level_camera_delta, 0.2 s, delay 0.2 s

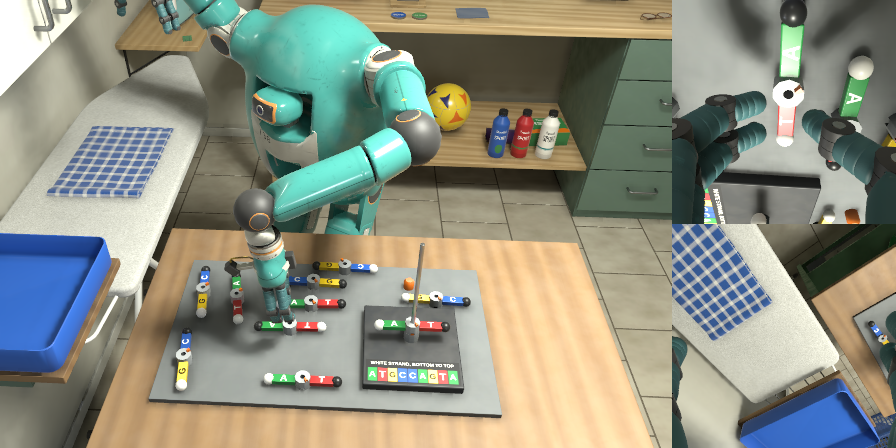R -390 490 1256, 0 100 0, 83 0 -56, 126, tips 0 -75 146, 12 74 147, -12 74 147. L -91 867 798, 16 99 0, 2 0 100, 23, tips 0 21 145, 12 -20 147, -12 -19 146. Base. Camera 949, 0 64 77, 100 0 0

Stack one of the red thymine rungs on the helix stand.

R500500500 L471519504500500500501t500500500i500500500m500500500
